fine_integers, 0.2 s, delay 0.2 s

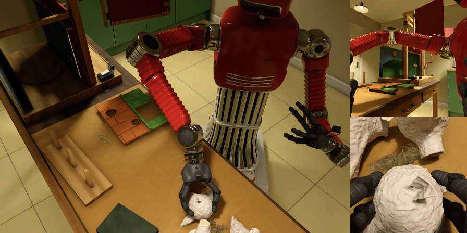R 752 -184 44, 67 23 -71, 26 -96 -6, 53, tips 19 -36 146, 18 34 146, -18 40 146, -18 -41 146. L 413 130 139, -25 -85 47, -96 27 -2, 126, tips 18 74 147, 18 -74 147, -18 -74 147, -18 74 147. Camera 1192 -220 907, -69 -8 -72, -11 99 0
75155,-18405,4429,-27443,-3269,-11189,5350,1860,-3596,14597,1842,3354,14593,-1842,4003,14643,-1842,-4116,14623,41283,13039,13864,6785,-9372,11690,12610,1842,7400,14658,1842,-7408,14653,-1842,-7408,14654,-1842,7407,14654

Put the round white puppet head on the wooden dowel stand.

74297,-20383,9449,-28550,-2705,-12318,3853,1796,-2670,14414,1842,1647,14202,-1842,2051,14339,-1842,-1873,14273,41271,13042,13875,6780,-9378,11694,12610,1842,7402,14656,1842,-7410,14652,-1842,-7410,14652,-1842,7410,14652
